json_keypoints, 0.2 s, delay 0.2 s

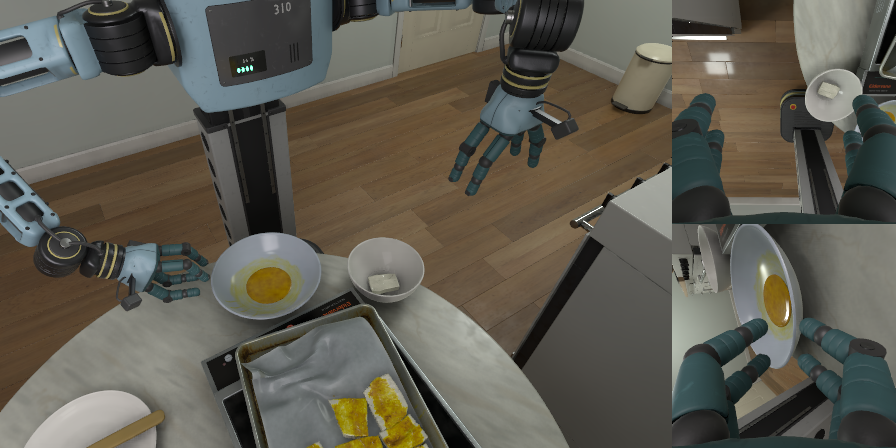R 310 -266 81, 21 79 -57, -15 -55 -82, 26, tips 19 -21 131, 19 21 131, -19 21 131, -19 -21 131. L 536 192 307, 0 0 -100, 0 -100 0, 112, tips 19 66 131, 19 -66 131, -19 -66 131, -19 66 131. Camera 868 -299 719, -60 36 -71, 51 86 0
{"right": {"points": [284.8, -361.2, 149.7, 312.9, -253.4, 99.7, 306.2, -278.8, 62.2], "thumb": [18.6, -21.1, 130.9], "index": [18.6, 20.9, 131.3], "middle": [-18.6, 20.9, 130.9], "ring": [-18.6, -20.9, 130.8]}, "left": {"points": [536.0, 191.5, 426.9, 535.8, 125.8, 306.8, 535.8, 257.5, 307.0], "thumb": [18.6, 66.1, 131.0], "index": [18.6, -66.1, 131.0], "middle": [-18.6, -66.1, 131.0], "ring": [-18.6, 66.1, 131.0]}}

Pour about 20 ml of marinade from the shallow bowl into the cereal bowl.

{"right": {"points": [284.8, -358.7, 145.3, 312.7, -251.0, 94.8, 306.0, -276.5, 57.4], "index": [18.6, 20.8, 131.4], "middle": [-18.6, 21.0, 130.8], "ring": [-18.6, -20.7, 131.6]}, "left": {"points": [536.0, 191.7, 426.8, 535.9, 125.9, 306.8, 535.8, 257.6, 306.8]}}
